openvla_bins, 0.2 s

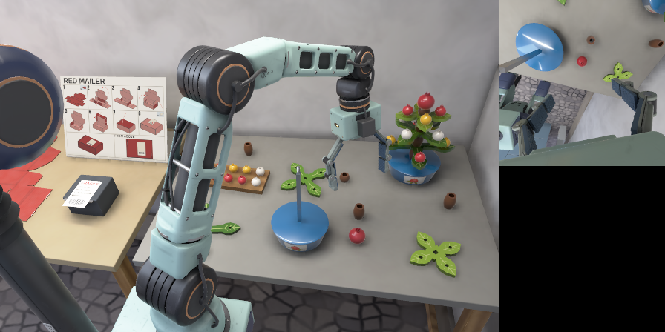R 262 27 937, 18 86 47, 93 -31 22, 125. Base. Camera 890, -10 -76 -64

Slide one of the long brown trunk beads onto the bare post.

151 131 138 115 112 108 168 128 128 128
